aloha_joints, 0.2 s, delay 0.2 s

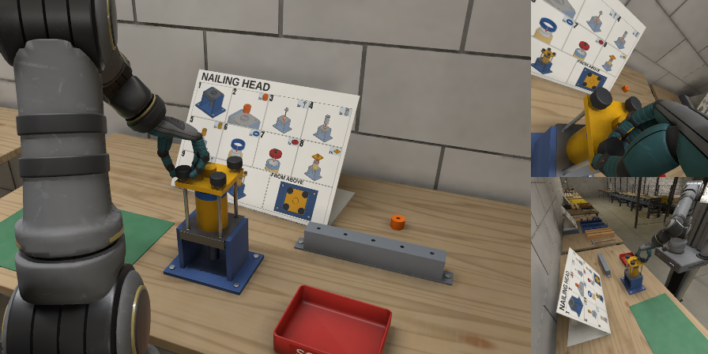R joints -24 14 10 107 -46 61 102, 460 142 218, 0 0 -100, 71 -71 0, 17, tips 21 24 104, 20 56 105, 4 52 105. Torso joints 567. Base. Camera -174 -268 605, 82 33 -47, 38 -92 0
[-0.422, 0.239, 0.174, 1.867, -0.796, 1.059, 1.786, 0.21, 0.021, 0.024, 0.104, 0.020, 0.056, 0.105, 0.004, 0.052, 0.105, 0.567, 0.000, 0.000, 0.000]

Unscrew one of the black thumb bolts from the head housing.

[-0.390, 0.178, 0.178, 1.944, -0.816, 0.918, 1.644, 0.05, 0.010, 0.057, 0.088, 0.018, 0.039, 0.099, 0.005, 0.039, 0.098, 0.567, 0.000, 0.000, 0.000]
